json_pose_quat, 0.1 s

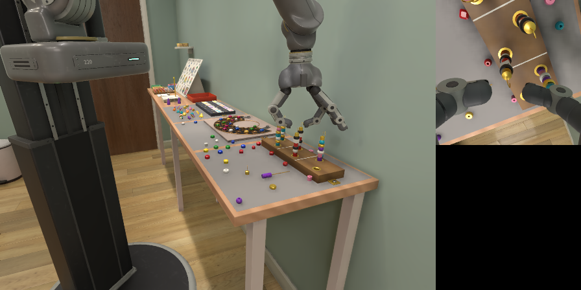R 532 343 921, 6 0 -100, 92 39 5, 30, tips 0 -29 158, 30 113 166, 0 24 160, -30 112 166. Base. Camera 693 -368 1138, -49 79 -36, 86 51 -3
{"arm": {"position": [0.532, 0.343, 0.921], "rotation": [0.024, 0.551, 0.834, 0.017], "gripper": 0.030, "thumb": [0.000, -0.029, 0.158], "index": [0.030, 0.113, 0.166], "middle": [0.000, 0.024, 0.160], "ring": [-0.030, 0.112, 0.166]}, "base": [0.000, 0.000, 0.000]}

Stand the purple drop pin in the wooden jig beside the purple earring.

{"arm": {"position": [0.526, 0.324, 0.932], "rotation": [0.036, 0.631, 0.774, -0.037], "thumb": [0.000, -0.028, 0.158], "index": [0.030, 0.124, 0.158], "middle": [0.000, 0.025, 0.160], "ring": [-0.030, 0.123, 0.158]}, "base": [0.000, 0.000, 0.001]}
